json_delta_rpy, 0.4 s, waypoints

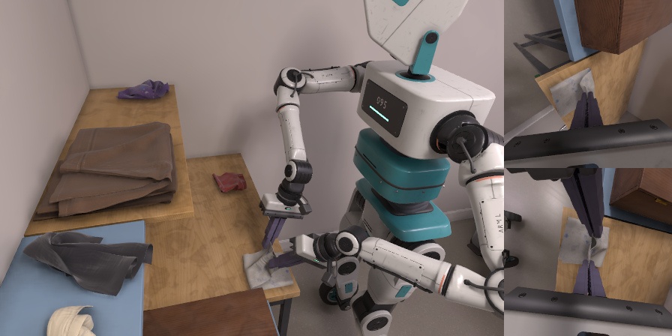R 472 82 834, 31 7 -95, 95 5 31, 3. L 471 165 836, 57 -42 -70, 79 4 62, 3. Base. Camera 677 756 1575, -18 -81 -55, -98 20 3

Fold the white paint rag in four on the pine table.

{"right": {"position": {"x": -28.1, "y": 0.7, "z": -28.1}, "rotation": {"roll": 0.3, "pitch": -3.2, "yaw": -0.1}, "grip": 0.03}, "left": {"position": {"x": -27.8, "y": 1.6, "z": -27.6}, "rotation": {"roll": -0.1, "pitch": -3.6, "yaw": -0.1}}, "base": {"forward": 0.2, "left": 0.0, "turn_left": 0.0}}
